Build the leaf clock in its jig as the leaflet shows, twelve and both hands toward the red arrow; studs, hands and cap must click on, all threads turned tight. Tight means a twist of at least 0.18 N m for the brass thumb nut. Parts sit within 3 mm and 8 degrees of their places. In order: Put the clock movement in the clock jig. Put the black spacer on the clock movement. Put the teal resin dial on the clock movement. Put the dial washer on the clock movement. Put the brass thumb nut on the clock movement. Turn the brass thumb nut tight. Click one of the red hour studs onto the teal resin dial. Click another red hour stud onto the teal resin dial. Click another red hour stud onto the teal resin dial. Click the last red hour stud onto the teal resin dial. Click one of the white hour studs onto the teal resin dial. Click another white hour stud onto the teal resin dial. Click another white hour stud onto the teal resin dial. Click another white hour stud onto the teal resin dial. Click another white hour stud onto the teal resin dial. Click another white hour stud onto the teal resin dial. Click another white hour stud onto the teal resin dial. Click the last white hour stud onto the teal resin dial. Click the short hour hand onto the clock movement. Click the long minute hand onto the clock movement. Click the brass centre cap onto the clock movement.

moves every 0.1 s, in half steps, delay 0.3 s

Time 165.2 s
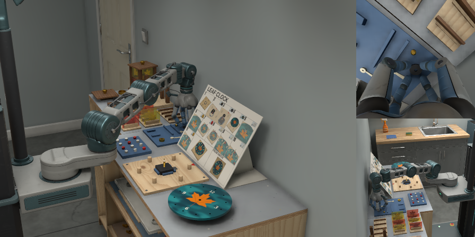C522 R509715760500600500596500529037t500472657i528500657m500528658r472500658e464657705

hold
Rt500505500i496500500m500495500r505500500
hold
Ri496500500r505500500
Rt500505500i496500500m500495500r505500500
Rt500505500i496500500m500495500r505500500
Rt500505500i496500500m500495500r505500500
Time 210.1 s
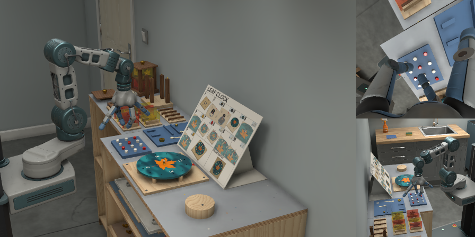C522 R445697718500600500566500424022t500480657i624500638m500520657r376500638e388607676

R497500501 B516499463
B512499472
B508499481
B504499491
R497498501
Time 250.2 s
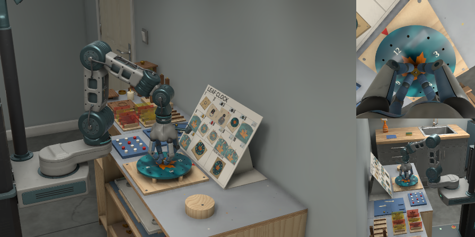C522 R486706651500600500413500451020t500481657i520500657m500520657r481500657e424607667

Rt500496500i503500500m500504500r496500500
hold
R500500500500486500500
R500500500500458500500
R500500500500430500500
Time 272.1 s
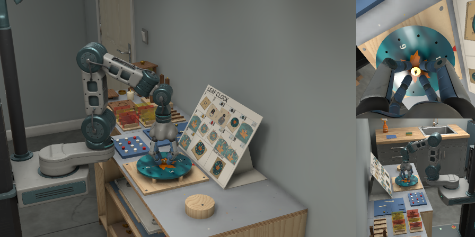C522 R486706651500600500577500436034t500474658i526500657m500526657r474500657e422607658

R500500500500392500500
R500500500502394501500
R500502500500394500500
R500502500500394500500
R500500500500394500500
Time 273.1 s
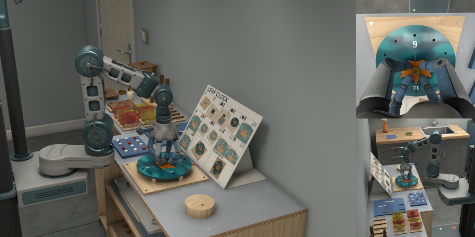C522 R486706651500600500526500597034t500474658i526500657m500526657r474500657e422607645

R500500500500396500500t500505500i496500500m500495500r505500500
R500500500500410500500
R500500500500428500500t500505500i496500500m500495500r505500500
R500500500500460500500t500506500i496500500m500495500r505500500
R500500500500486500500t500503500i496500500m500495500r505500500
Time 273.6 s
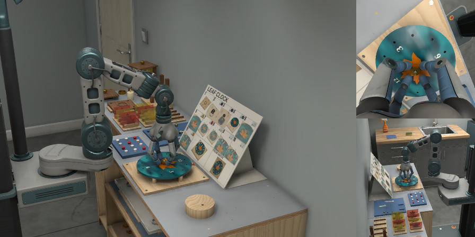C522 R486706651500600500434500575032t500474658i526500657m500526657r474500658e423607639

Rt500500499i496500500m500495500r505500500
Rt500499499i495500500m500500499r500500499
R498502499500506500500t500506498i496500498m500494497r506500497
R500502500500528500500t500509497i493500496m500491495r509500495
R500500500500556500500t500508498r510500496
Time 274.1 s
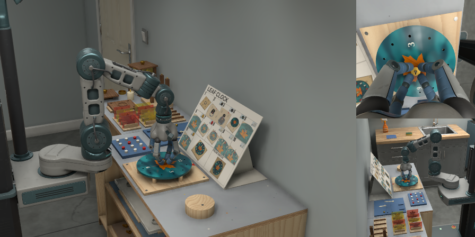C522 R486706651500600500412500548021t500479658i521500658m500520658r480500658e424607637

R500500500500582500500m500492497
R498504499500600500500m500495498r505500498
R498504499500608500500t500503499i497500499m500496499r504500499
R497504501500608500500t500503498i497500499m500496498r504500498
R497504501499608502500t500504498i496500499m500494498r505500498
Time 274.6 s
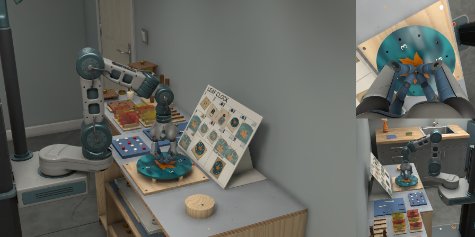C522 R486705651500600500436500577010t500485656i515500655m500514655r487500655e423607639

R497506501501608503500t500505498i495500498m500493497r506500497
R497506501502608501500t500504498i494500497m500492496r507500496
R497506501500608500500t500505498i493500496m500491495r509500495
R499506502499608502500t500506497i491500495m500490494
R499506502501608503500i490500495m500489494r511500494
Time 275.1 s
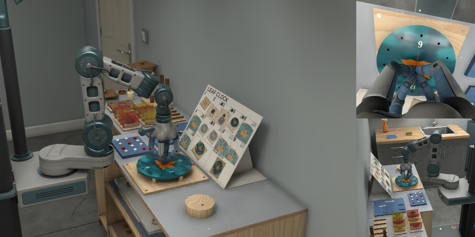C522 R486705651500600500529500596006t500487655i513500655m500512655r488500655e422607645

R499504502502608501500t500507496i489500494m500488493r512500493
R499504502500608500500t500508496i488500493m500487492r513500492
R499504502500608500500
R499504502500608500500
R499504502500608500500
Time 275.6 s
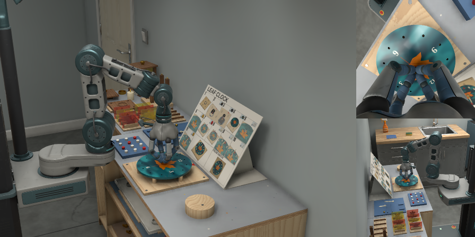C522 R486705651500600500593500537006t500487655i513500655m500512655r488500655e422607651

R499504502500610500500
R499504502500608500500
R499504502500608500500
R499504502500608500500
R499504502500608500500
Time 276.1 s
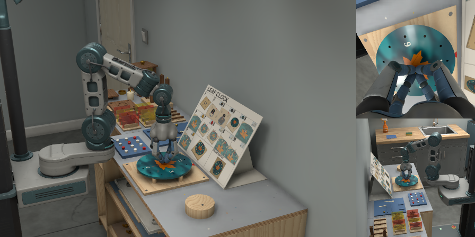C522 R486706651500600500581500442006t500487655i513500655m500512655r488500655e422607658

R499504502500608500500
R499504502500608500500
R499504502500608500500
R500504500500606500500
R500504500500592500500
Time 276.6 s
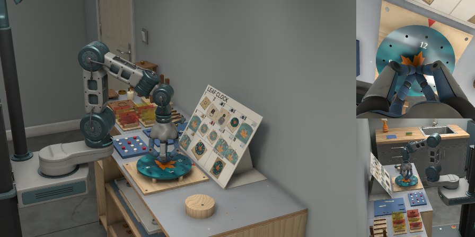C522 R486706651500600500485500401006t500487655i513500654m500512655r488500655e423607663

R500504500500574500500
R500504500500544500500
hold
hold
hold
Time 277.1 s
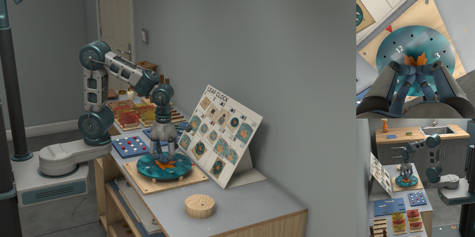C522 R486706651500600500415500447006t500487655i513500655m500512655r488500655e423607667

R500504500499512502500
R500504500499524502500
R500504500500528500500
R500504500500526500500
R500504500500518500500
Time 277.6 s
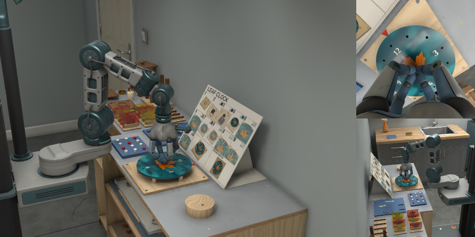C522 R486706651500600500411500455006t500487655i513500655m500512655r488500655e424607667

hold
hold
R499504502499514502500
R499504502499524502500
R497504501500528500500
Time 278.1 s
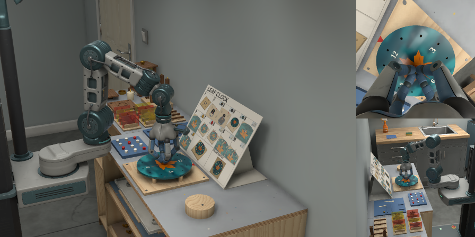C522 R486706651500600500404500471006t500487655i513500655m500513655r488500655e424607668

R498504499500528500500
hold
R500504500499508502500
hold
hold
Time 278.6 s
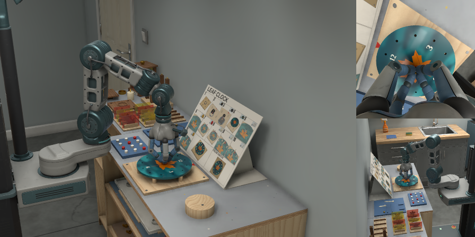C522 R486706651501600500401501488006t500487655i513500655m500512655r488500655e424607668

R498502499
R498498499t500503498i494500496m500493496r507500496
Rt500493501i505500500m500505500r494500500
R497496501t500493502i506500502m500507502r493500502
R499486502500498500500t500493503i507500504m500508503r492500503
R499478504500490500500t500497502i504500503m500505503
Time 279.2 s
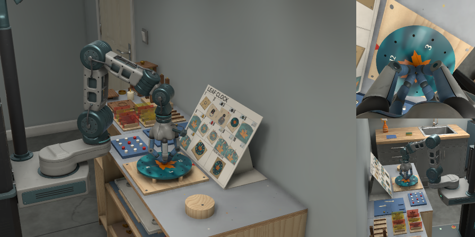C522 R486706651500600499400500490006t500487655i513500655m500513655r488500655e424607668

R497480508500478500500
R496484511500468500500
R493488514502462501500
R492488516502460501500
R490490520500462500500
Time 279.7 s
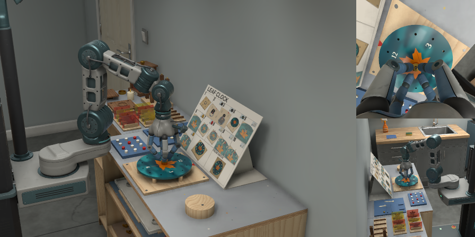C522 R485702652500600499401500483021t500480658i520500657m500520657r480500657e421607669

R489492524500462500500
R486494527500462500500
R485496529500462500500
R484496531500462500500
R484498531500462500500
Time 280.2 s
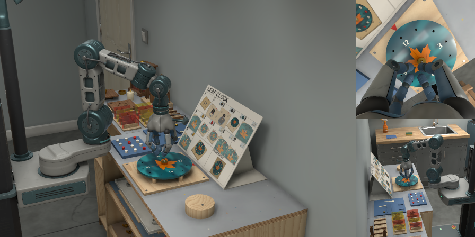C522 R483699657500600500414500449021t500480658i520500657m500520658r480500657e417607670

R484498531500462500500
R484500531500462500500
R486500533502462501500
R484500532501462503500
R484500531500462500500
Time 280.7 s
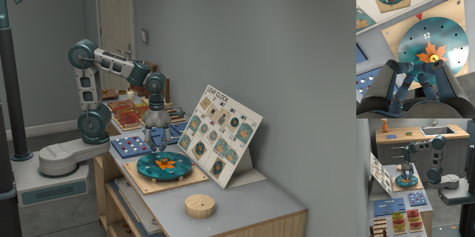C522 R479698665501600500437500422021t500480658i520500657m500520658r480500657e411607672

R484500531500462500500
R484500532500460500500
R484500531500462500500
R484500531500462500500
R484500532502462501500
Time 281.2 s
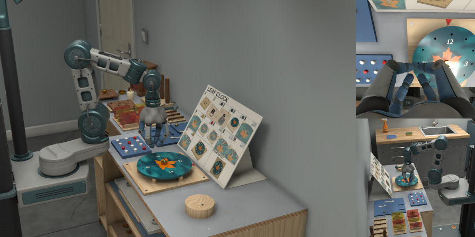C522 R474698674500600500469500405021t500480658i520500657m500520658r480500657e406608672

R486500533502462501500
R484500531500462500500
R484500531500462500500
R484502531499462502500
R488502527499462502500
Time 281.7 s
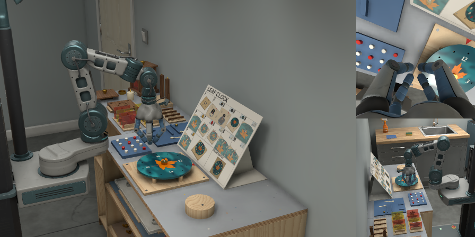C522 R470698682501600500505500400021t500480658i520500657m500520658r480500657e403608672

R488504526500462500500
R487506523502462501500
R488506521502462501500
R490508520500462500500
R491510518500462500500
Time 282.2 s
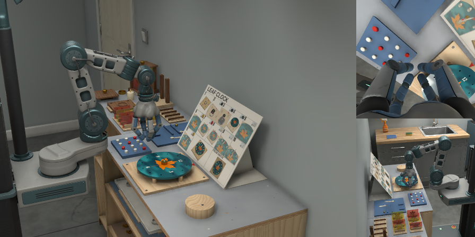C522 R466699690500600499540499408021t500480658i520500657m500520658r480500657e401609671

R492512516500462500500
R493514514502462501500
R493516512502460501500
R497516509500462500500
R497518508500462500500
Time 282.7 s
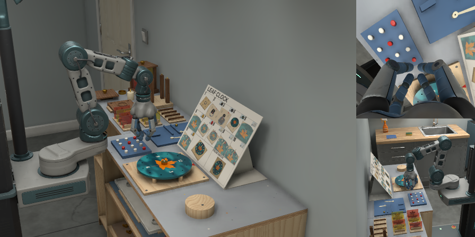C522 R464701695500600500570500428021t500480658i520500657m500520658r480500657e402608670

R498520506500464500500
R497522501500472500500
R499522502500482500500
R500514500
hold
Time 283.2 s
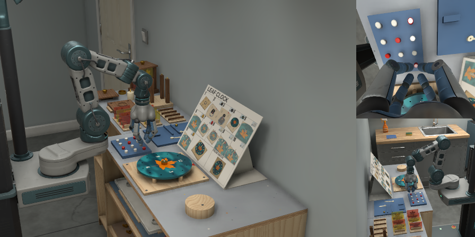C522 R462706698500600500590500457021t500480658i520500657m500520658r480500657e405608669

hold
R500500500
hold
R500506500
R502516501
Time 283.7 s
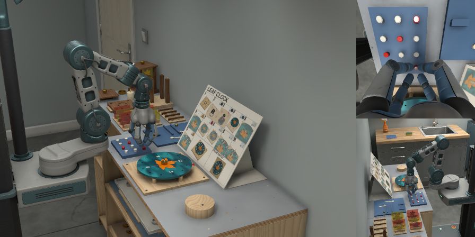C522 R462709698500600500594500465021t500480658i520500657m500520658r480500657e407608669

R502522501
R502522501
R500516500
hold
hold
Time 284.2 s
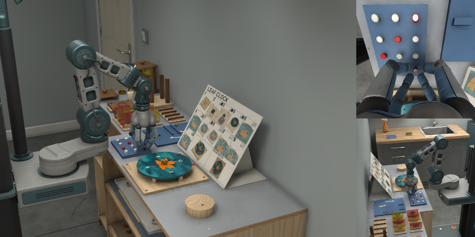C522 R463713698500600500594500465021t500480658i520500657m500520658r480500657e409608670

hold
Rt500505500i495500500m500495500r505500500
hold
Rt500505500i495500500m500495500
Rt500506500i495500500m500495500r505500500
Rt500506500i495500500m500495500r505500500
Rt500501499i499500499m500498499r501500499
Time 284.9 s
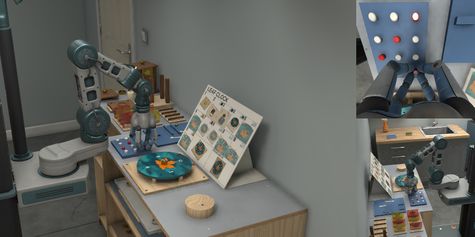C522 R462714698500600500594500465015t500483658i517500658m500517658r483500657e410607671

Rt500504497i494500496m500493496r506500496
Rt500505496i492500495m500491494r508500495
R501490498
R501470498m500492496r507500497
R507456492
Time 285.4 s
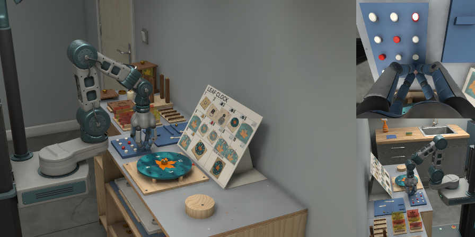C522 R463714698500600500594500465010t500486658i515500658m500515658r485500658e410607671

R516450485e487504478
R531456473
R547468460500498500500
R560480448
R570492438500500500500
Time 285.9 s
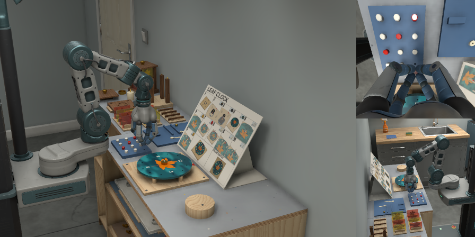C522 R464706697500600500594500465009t500486657i514500657m500514657r486500657e406608668

R576498432
R580500429
R580500429
R580500429
R576502432
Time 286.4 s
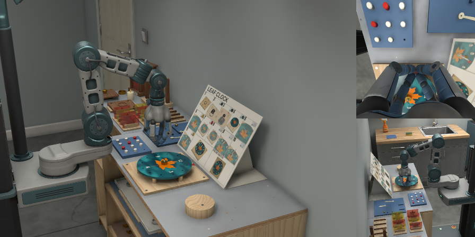C522 R478701684500600500594500465009t500486657i514500657m500514657r486500657e416607665

R570504438
R554508452
R533514469
R516514487
hold
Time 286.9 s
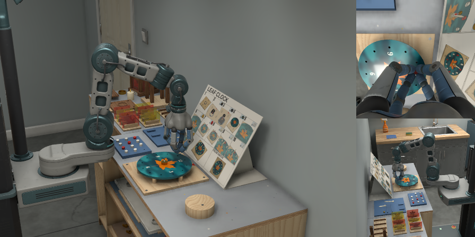C522 R501701664500600500594501465009t500486657i514500657m500514657r486500657e435608659

R500502500
hold
hold
hold
hold
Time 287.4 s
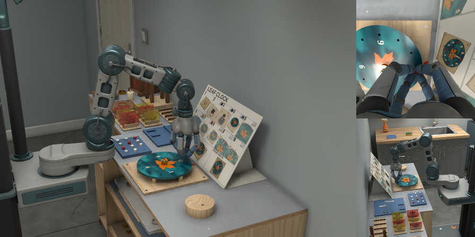C522 R506704660500600500594500465009t500486657i514500657m500514657r486500657e440609658

hold
hold
R500512500
R500520500
R500516500
R500504500
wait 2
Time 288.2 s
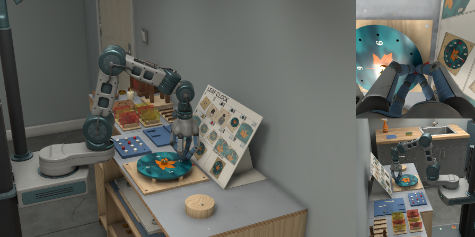C522 R506706660500600500594500465009t500486657i514500657m500514657r486500657e441609658

Rt500503498i495500497m500494497r505500497
Rt500501499i498500499m500498499r502500499
Rt500499500i501500500m500501500r499500500
Rt500497500i503500500m500503500r497500500
Rm500503500
hold
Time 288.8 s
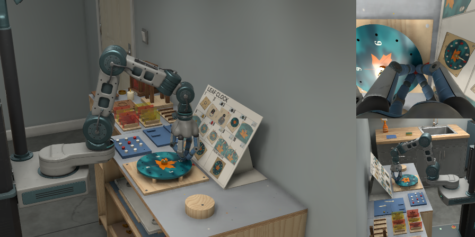C522 R506706660500600500594500465010t500486657i514500657m500514657r486500657e441609658

Rt500499500
R500496500t500499500i501500500r499500500
R500494500
R500494500
R500496500
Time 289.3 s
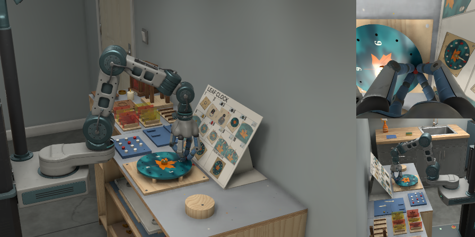C522 R506706660500600500594500465016t500483657i517500657m500518658r483500657e441609658

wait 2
Rt500504500i496500500m500495500r504500500
hold
Rt500504500m500495500r504500500
Rt500504500i496500500m500495500r504500500
Rt500504500i496500500m500495500r504500500
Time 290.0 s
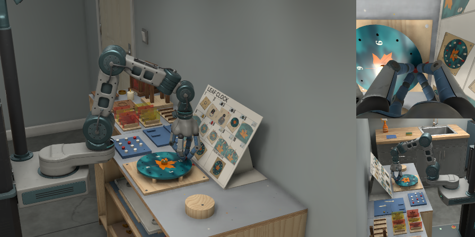C522 R506705660500600500594500465016t500483657i517500657m500517658r483500657e440609658

Rt500504500i496500500m500495500r504500500
Rt500505500i495500500m500494499r505500500
Rt500500499i494500500m500499499r506500500
Rt500500499i494500499r507500499
Rt500504498i495500497m500493497r506500497
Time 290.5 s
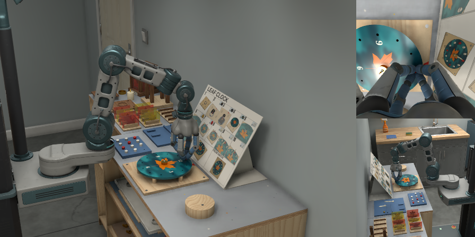C522 R506705660500600500594500465004t500488658i512500658m500511659r488500658e440609658

Rt500508497i491500494m500488494r509500494
Rr509500494
R500502500
R500508500
R500514500
R500518500
R500522500
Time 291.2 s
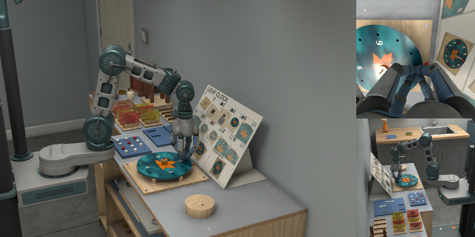C522 R506705660500600500594500465002t500489658i511500658m500511658r489500658e440609658

R500520500
Rt500505498i493500497m500492497r507500497
R500510500t500502499i498500499m500497499r502500499
R500502500t500499500i501500500m500501500r499500500
R500506500t500497500i503500500m500503500r497500500
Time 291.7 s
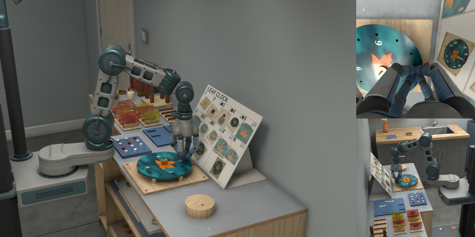C522 R506706660501600500594499465002t500490658i511500658m500511658r489500658e441609658

R500510500t500495500i505500500m500505500r495500500
R500510500t500493499i505500499m500507499r494500499
Rt500493500i505500500m500507499r494500499
Ri504500500m500506499r497500500
Rt500499500i501500500m500503500r499500500
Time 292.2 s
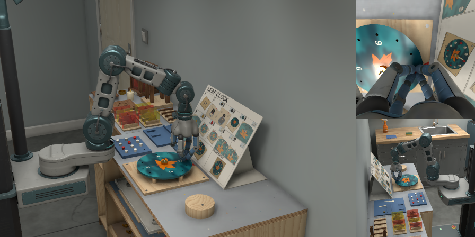C522 R506706660500600500594500465007t500487658i514500658m500513658r486500658e441610658

Rt500504500i495500500m500496500r504500500
Rt500505500i495500500m500496500r505500500
Ri495500500m500495500r505500500
Rt500505500i500500499m500495500r505500500
Rt500501500r500500499
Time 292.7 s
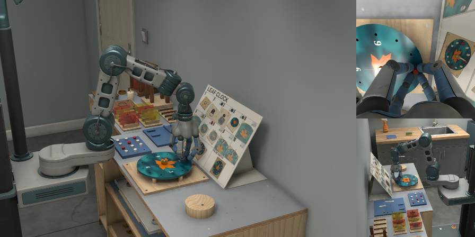C522 R506707660500600500594500465019t500481657i517500658m500519657r482500657e441610658

Ri498500499m500499500r502500499
Rt500504498i492500497m500496497r506500497
Rt500507497i488500496m500491495r512500495
Rt500509495i486500493m500488493r514500493
Ri487500494
R500500500
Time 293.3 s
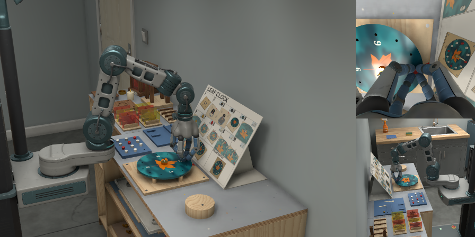C522 R506707660500600500594500465009t500486658i514500657m500514657r486500658e441610658

R500498500
R500494500
R500490500
R500488500t500503499i492500496m500495498r508500496
R500488500
R500490500t500502499i493500496m500496498r507500496
Rt500502502i496500501m500499502r503500501
hold
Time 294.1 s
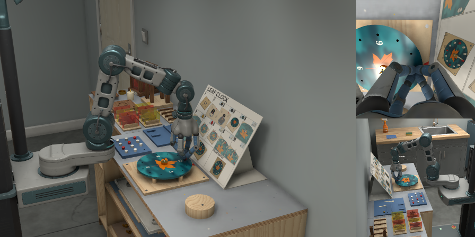C522 R506705660500600500594500465003t500489656i511500657m500511655r489500656e440609658

hold
Rt500506499i494500498m500495500r507500499
R495496502t500491499i508500498m500508499r492500498
R486490508t500490500r492500498
R467488520t500491499m500508499
R445492533
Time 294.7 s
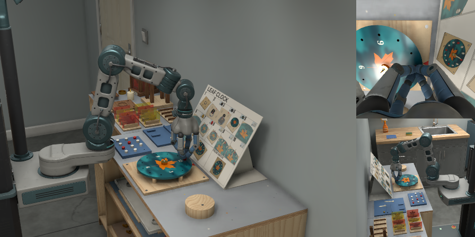C522 R506704660500600500594500465003t500489659i512500660m500511658r488500659e440609658

R426496543
R415498550
R412500553
R412502553
R412502553
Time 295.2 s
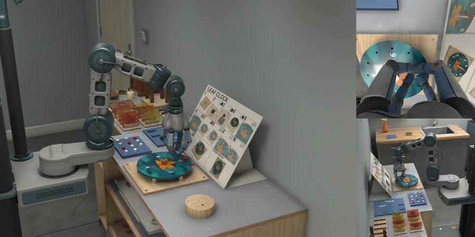C522 R495702666501600500594499465021t500480658i520500658m500519657r480500657e429607660

R412500555
R412500555
R410502552
R423502546e428514527
R442502536e437504562
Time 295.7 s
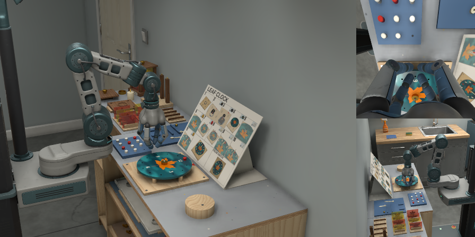C522 R471702681501600500594499465021t500480658i520500658m500520657r480500657e406609663

R455502530e448498566
R459502523e456498550
R457504523e457498542
R448512530e455492545
R448522532e463488544
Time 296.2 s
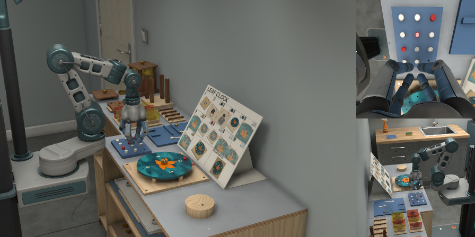C522 R452703692501600500594499465021t500480658i520500658m500520657r480500657e388612672

R465530521e485488535
R486530508e504490523
R497518501e507494511
hold
hold
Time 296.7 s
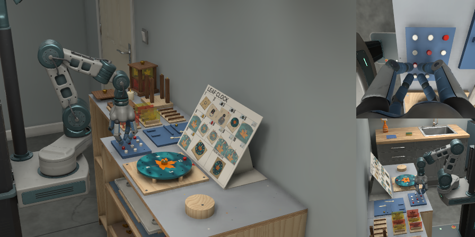C522 R440707699500600500594500465021t500480658i520500658m500520657r480500657e378609683

hold
hold
R502510501
R502518501
R502522501
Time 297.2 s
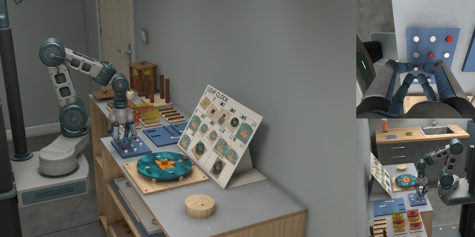C522 R440710699500600500594500465021t500480658i520500658m500520657r480500657e379609684

R500518500
R498510499
R501504498
hold
Rt500505500i495500500m500495500r505500500
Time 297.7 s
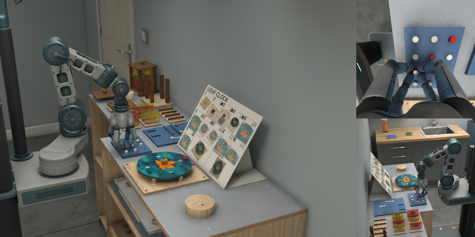C522 R440714699500600500594500465021t500480658i520500658m500520657r480500657e382608685

R500500500
Rt500505500i495500500
Rt500505500i495500500m500495500r505500500
Rt500505500i495500500m500495500r505500500
Rt500501499i498500499m500498499r502500499
Rt500504497i493500496m500493496r506500496
